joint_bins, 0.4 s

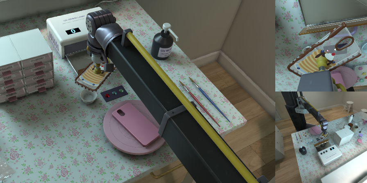R joints 44 91 188 233 0 -91 -4, 699 -625 89, 0 0 -100, -65 -76 0, 0. Torso joints 501. Camera 498 93 856, 6 -66 -75, -96 -24 14

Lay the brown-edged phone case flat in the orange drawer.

138 129 147 146 128 127 175 0 128
